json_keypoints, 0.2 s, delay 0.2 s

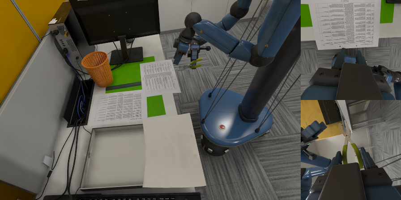R 327 -27 743, 7 100 -1, -5 0 -100, 60. L 432 78 849, 33 0 -95, 1 -100 0, 36. Base. Camera 402 849 1436, 18 -62 -76, -98 -14 -11
{"right": {"points": [318.4, -146.3, 743.5, 328.8, -26.4, 782.4, 324.6, -26.7, 702.8]}, "left": {"points": [392.6, 78.1, 962.5, 432.1, 50.5, 849.1, 431.6, 106.5, 849.1]}, "base": [0.0, 0.0, 0.000]}

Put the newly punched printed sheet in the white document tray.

{"right": {"points": [318.4, -146.3, 743.5, 328.8, -26.4, 782.1, 324.6, -26.7, 703.4]}, "left": {"points": [379.9, 72.1, 957.8, 415.7, 44.9, 843.1, 414.9, 100.9, 843.3]}}
